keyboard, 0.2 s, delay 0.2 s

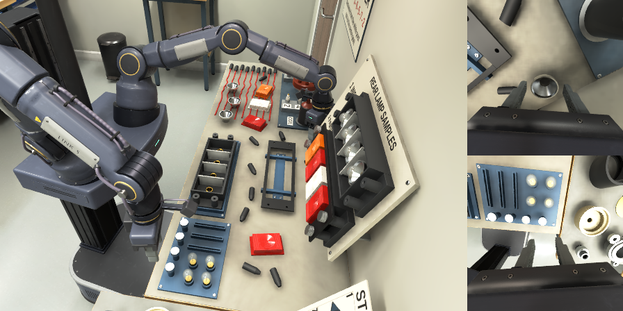R -159 641 403, 0 100 0, 2 0 -100, 37. L 316 733 909, 8 99 -9, 75 0 66, 68. Base. Camera 773, 1 67 74, 100 -2 0

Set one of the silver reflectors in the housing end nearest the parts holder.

L> f1 x40
